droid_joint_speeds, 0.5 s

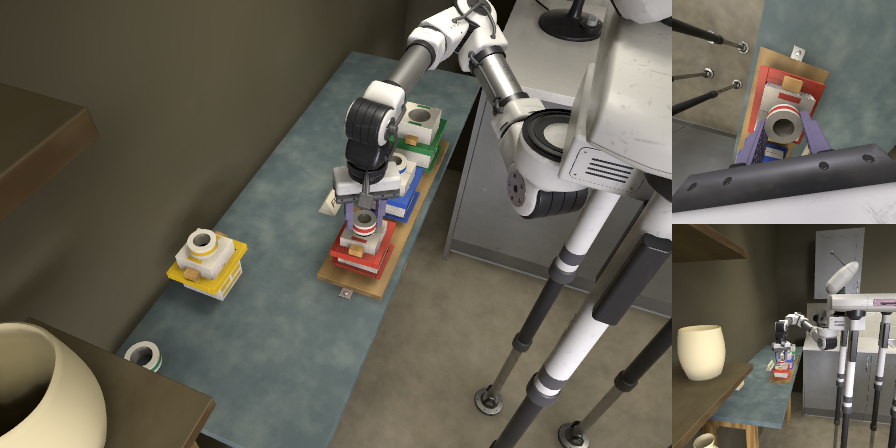R joints 55 108 -75 139 -67 86 -37, 526 97 116, 0 1 -100, 85 53 1, 45. Torso joints 670. Base. Camera 312 718 830, 27 -61 -74, -92 -40 0

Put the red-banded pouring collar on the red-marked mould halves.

[-0.01, -0.01, -0.04, 0.02, -0.04, -0.02, 0.02, 0.44, 0.000, 0.000, 0.000, 0.000]
